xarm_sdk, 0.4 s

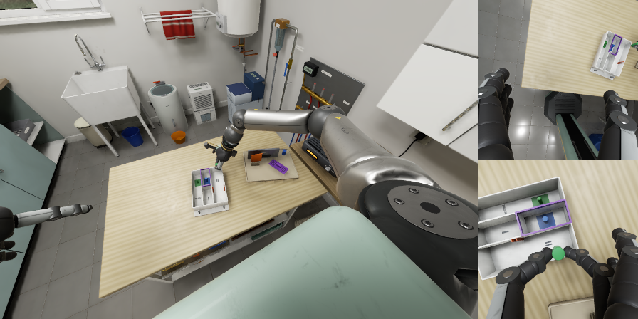R 630 -182 125, 23 32 -92, 89 -46 6, 12, tips 0 -16 144, 23 79 145, 0 14 146, -23 79 145. L 417 274 425, 37 -12 -92, -1 -99 12, 126, tips 0 76 145, 23 -74 147, 0 -74 147, -23 -74 147. Base. Head -28 50. Camera 123 -36 782, 56 -31 -77, -47 -88 0
right.set_servo_cartesian([630.5, -181.9, 125.1, 176.4, -23.0, 64.0])
right.set_gripper_position(81)
right.move_thumb(0.0, -15.9, 144.3)
right.move_index(23.0, 79.1, 144.5)
right.move_middle(0.0, 13.8, 146.4)
right.move_ring(-23.0, 79.1, 144.5)
left.set_servo_cartesian([416.7, 274.2, 424.8, 172.5, -21.6, 2.4])
left.set_gripper_position(850)
left.move_thumb(0.0, 75.7, 144.9)
left.move_index(23.0, -74.1, 146.5)
left.move_middle(0.0, -74.1, 146.5)
left.move_ring(-23.0, -74.1, 146.5)
base.move(0.0, 0.0, 0.0)
head.move(-28.3, 50.0)

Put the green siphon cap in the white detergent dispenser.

right.set_servo_cartesian([651.1, -95.9, 113.9, 176.0, -23.6, 71.2])
right.set_gripper_position(0)
right.move_thumb(0.0, -4.4, 139.3)
right.move_index(23.0, 78.8, 144.7)
right.move_middle(0.0, -5.4, 138.2)
right.move_ring(-23.0, 78.8, 144.7)
left.set_servo_cartesian([416.9, 275.0, 424.5, 172.4, -21.6, 2.4])
base.move(0.0, 0.1, 0.0)
